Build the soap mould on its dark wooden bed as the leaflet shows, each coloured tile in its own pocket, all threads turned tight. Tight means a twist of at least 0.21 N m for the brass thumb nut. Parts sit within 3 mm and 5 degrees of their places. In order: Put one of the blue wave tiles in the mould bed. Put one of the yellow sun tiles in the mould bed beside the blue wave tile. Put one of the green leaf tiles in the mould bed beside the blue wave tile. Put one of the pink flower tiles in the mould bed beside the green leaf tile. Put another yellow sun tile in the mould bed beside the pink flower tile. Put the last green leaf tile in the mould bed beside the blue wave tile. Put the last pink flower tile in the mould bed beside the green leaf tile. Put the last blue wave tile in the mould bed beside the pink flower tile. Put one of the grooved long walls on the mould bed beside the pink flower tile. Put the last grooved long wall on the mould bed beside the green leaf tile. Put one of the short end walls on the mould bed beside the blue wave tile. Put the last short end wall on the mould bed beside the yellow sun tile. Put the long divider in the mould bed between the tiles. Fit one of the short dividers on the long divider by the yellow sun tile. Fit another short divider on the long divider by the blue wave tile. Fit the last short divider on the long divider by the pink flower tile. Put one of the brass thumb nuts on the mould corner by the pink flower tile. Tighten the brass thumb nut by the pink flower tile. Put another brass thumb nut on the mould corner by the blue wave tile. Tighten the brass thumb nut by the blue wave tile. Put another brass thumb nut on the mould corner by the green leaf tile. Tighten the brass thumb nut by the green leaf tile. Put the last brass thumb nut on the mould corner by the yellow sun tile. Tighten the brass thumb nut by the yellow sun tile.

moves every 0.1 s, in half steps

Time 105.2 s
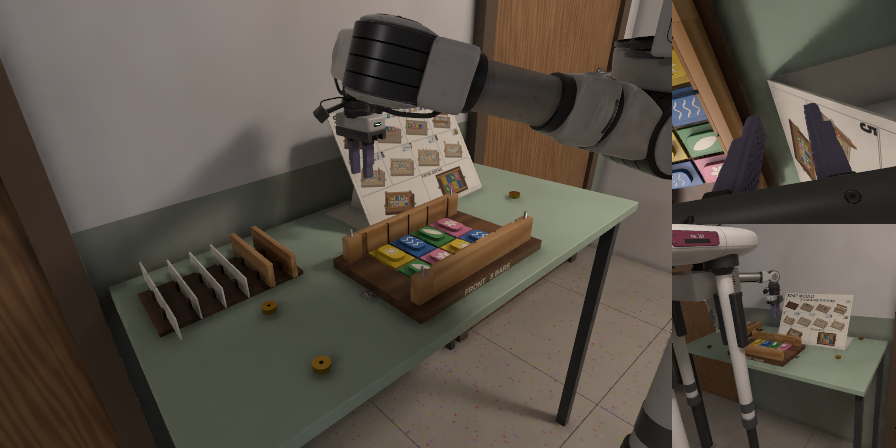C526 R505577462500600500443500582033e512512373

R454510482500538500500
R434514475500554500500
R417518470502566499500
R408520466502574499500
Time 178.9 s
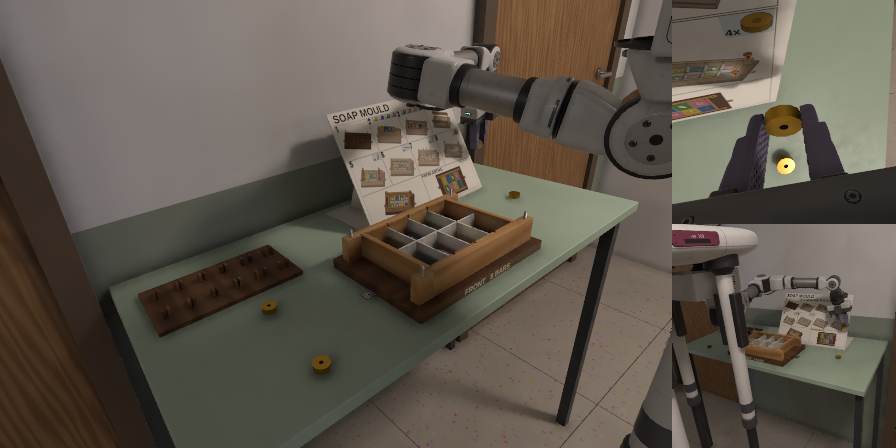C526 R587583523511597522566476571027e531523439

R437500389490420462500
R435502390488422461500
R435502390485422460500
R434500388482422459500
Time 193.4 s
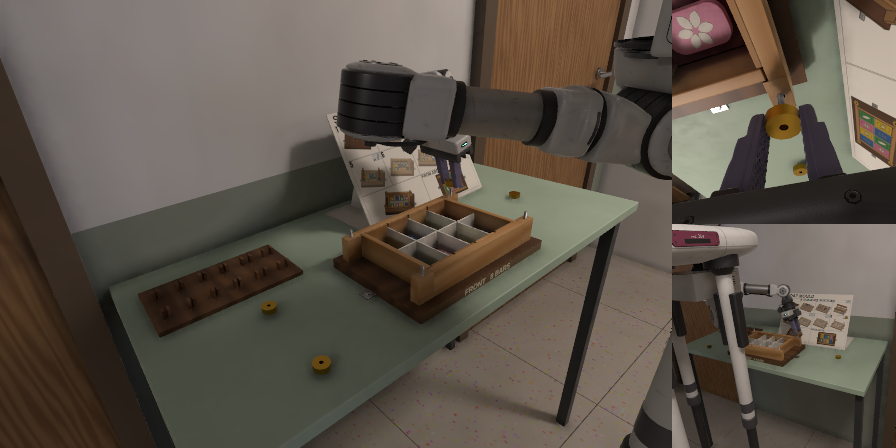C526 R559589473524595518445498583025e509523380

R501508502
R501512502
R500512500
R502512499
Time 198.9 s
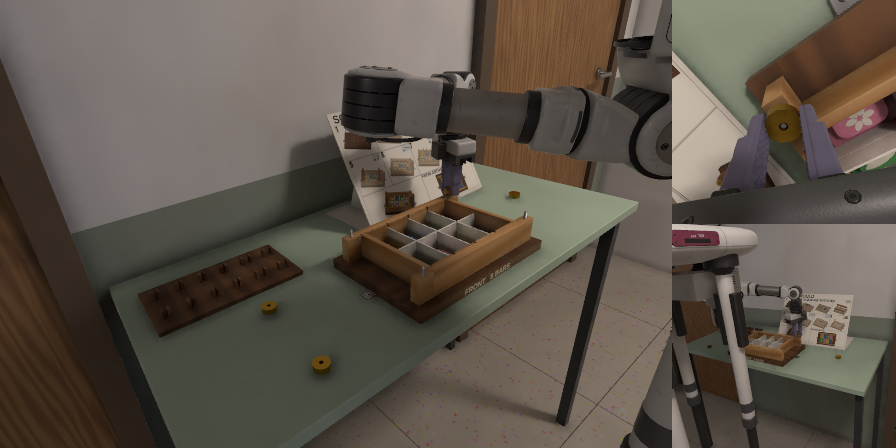C526 R558594473500600500516500401025e510526397

R503502501502624499500
R504502500502624499500
R504502498501624502500
R504502498500624500500
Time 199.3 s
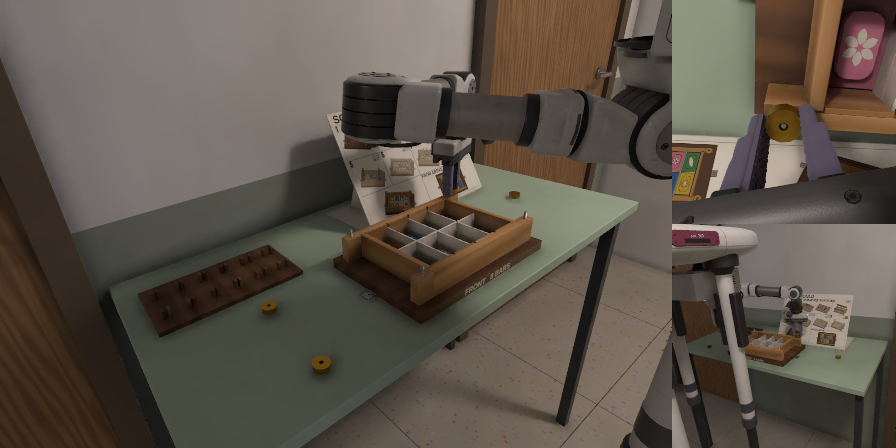C526 R558594473500600500433500426025e509528397

R504502498500622500500
R502502499500622500500
R501502497500624500500e498514496
R501502497500616500510
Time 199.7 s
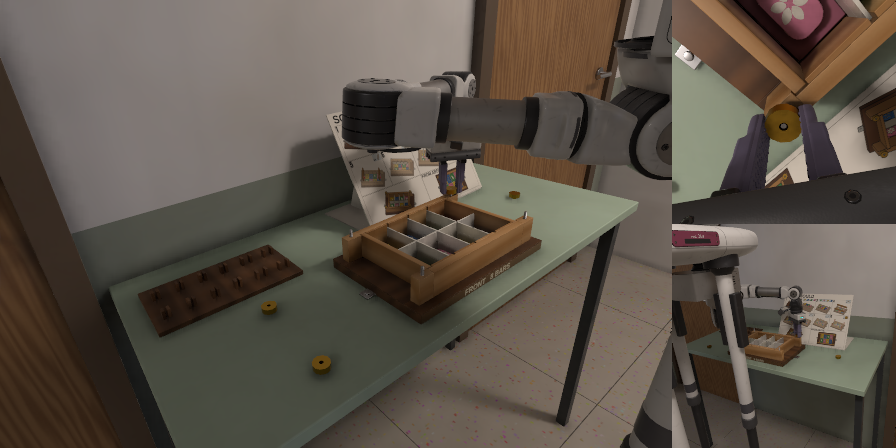C526 R558594473501600501400501505025e509530397

R501502497500572500500
R501502497500518500500
R501502497500452500500
R499500498500402500500
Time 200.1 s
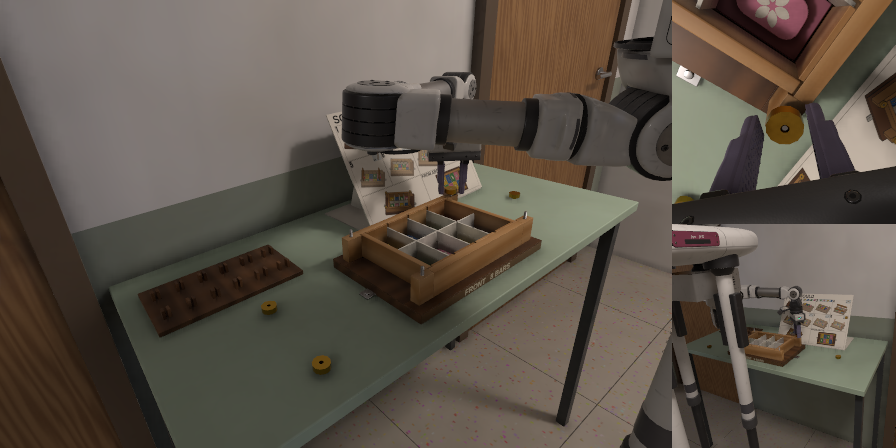C526 R558595473501600501400500502035e509531397

R500500500500380500500e500496500
R500500500499376498500
R500500500499376498500
R500500500500376500500
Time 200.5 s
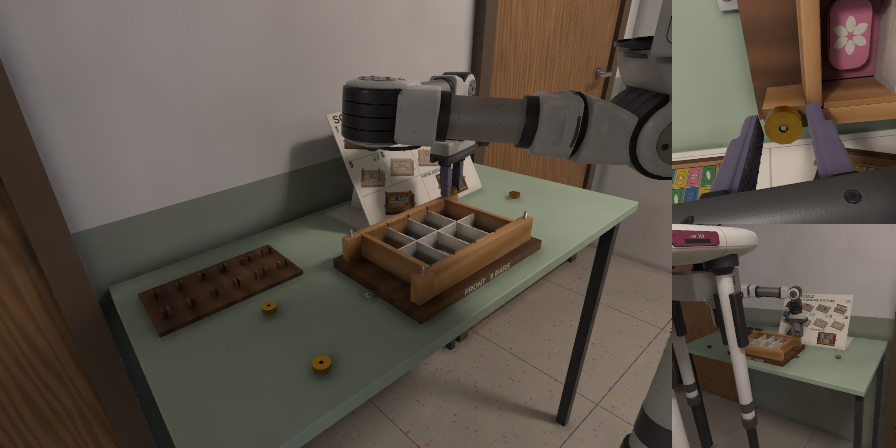C526 R558595473500600500436501423035e509529397

R503500501500378500500
R501500502499378498500
R500500500499376498500
R499500498500376500500e500492496
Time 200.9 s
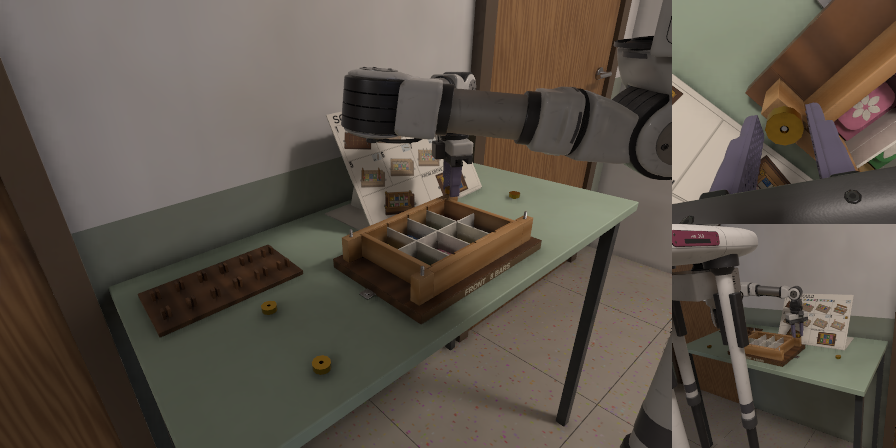C526 R558595473501600500520500402035e510526397

R500500500500376500500
R500498500500376500500
R500498500500376500500
R500500500500376500500e500492500
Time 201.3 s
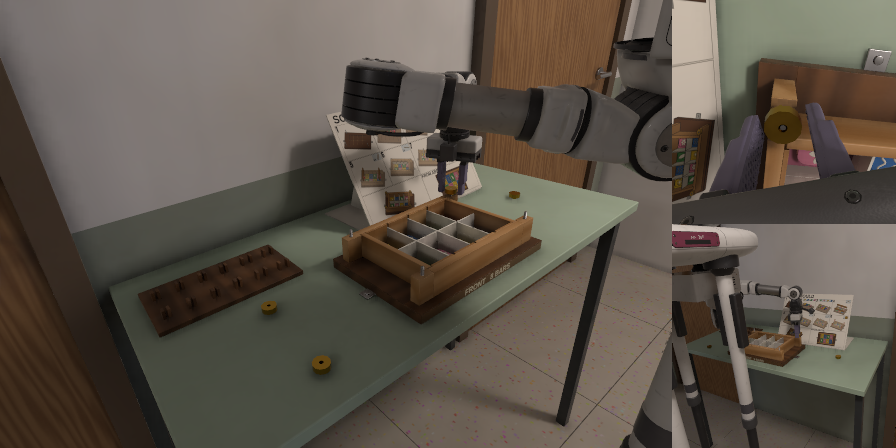C526 R558594473500600500589500455035e510524397

R500500500501376497500
R500500500501378497500
R500500500500378500500
R501500502498376501500
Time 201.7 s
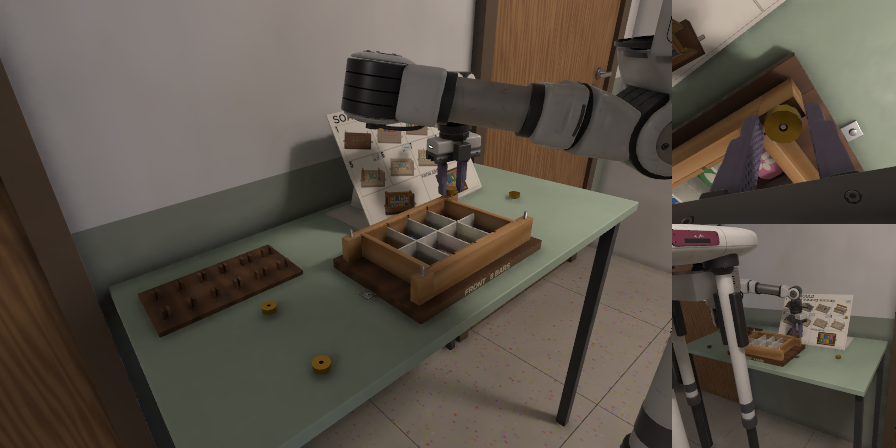C526 R558594473500600500591499541035e510521397

R501500502500376500500
R500500500500376500500
R499500498499376498500
R500500500499376498500e503490501
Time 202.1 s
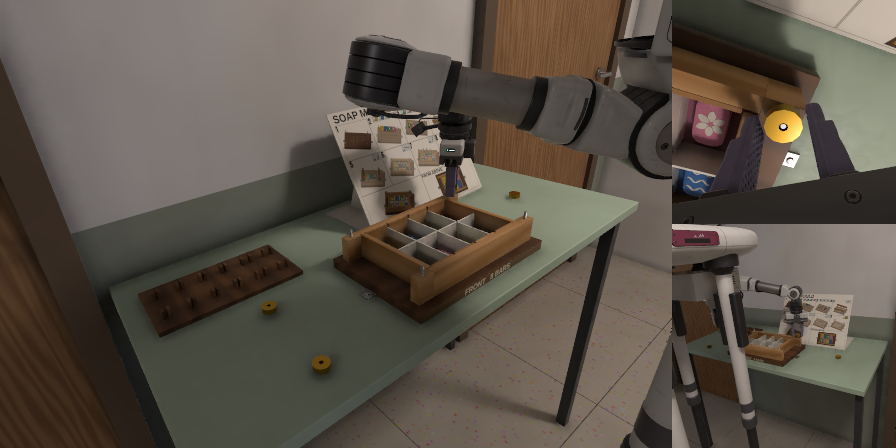C526 R558595473501600500535500594035e511517398

R500500500500378500500
R501500502500382500478
R500500500500410500500
R500500500500442500500
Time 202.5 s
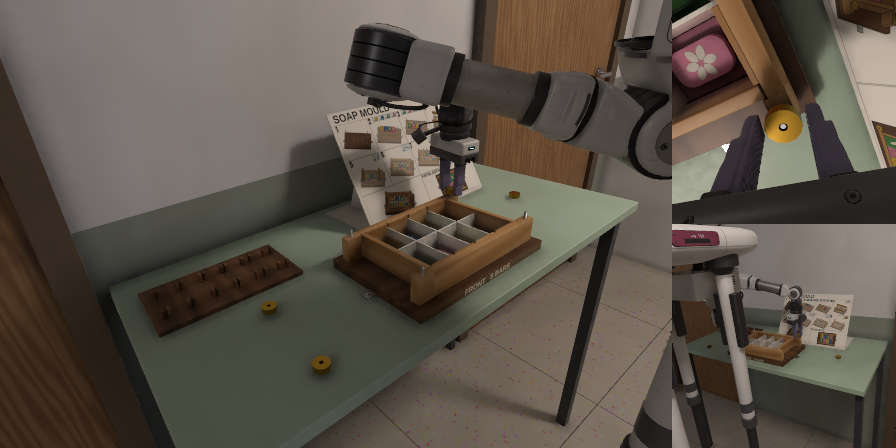C526 R558595473500600500457500590034e512514398

R502500499500472500500
hold
hold
hold
hold
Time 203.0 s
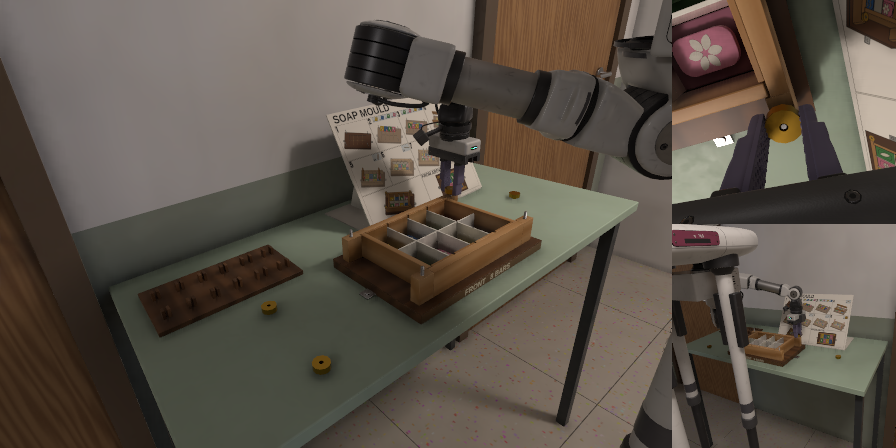C526 R558595473500600500446500584025e513513398

R500500500500522500500
R500500500500548500500
R500500500500582500500
R500500500500608500500
